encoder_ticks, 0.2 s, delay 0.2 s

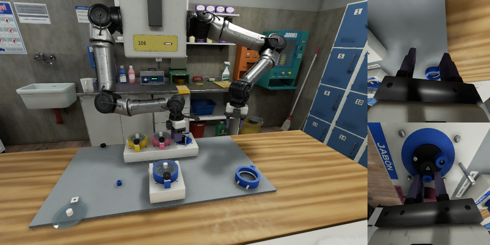R joints 19 5 -71 97 19 -98 147, 279 72 85, 0 0 -100, 97 26 0, 24. L joints 52 71 -97 121 54 -62 36, 315 348 150, 0 0 -100, 42 91 0, 50. Torso joints 574. Base. Camera 1000 -37 504, -89 18 -42, 19 98 2
2260,2102,1245,3151,2268,929,3724,24,2639,2853,941,3424,2659,1347,2452,50,574,0,0,2048

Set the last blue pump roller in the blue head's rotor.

2278,2113,1275,3234,2294,846,3715,31,2639,2852,941,3424,2659,1347,2452,50,574,0,0,2048
